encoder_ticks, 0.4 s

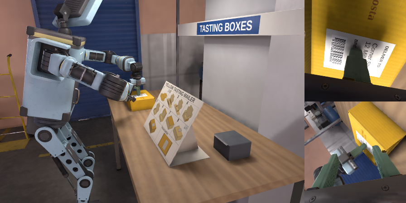R joints 86 42 -105 126 -12 -36 12, 428 -2 962, 56 74 -36, -46 -9 -89, 60. L joints 92 42 -92 97 78 -80 -28, 487 216 891, 2 0 -100, 100 8 2, 0. Torso joints 480. Base. Camera 264 -1290 1326, 20 93 -31, 97 -23 -4
3029,2522,850,3476,1917,1643,2179,60,3100,2525,998,3155,2932,1143,1724,0,480,0,0,2048

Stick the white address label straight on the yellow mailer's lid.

3030,2522,850,3477,1918,1643,2179,60,3100,2564,1003,3256,2924,1123,1784,0,480,0,0,2048
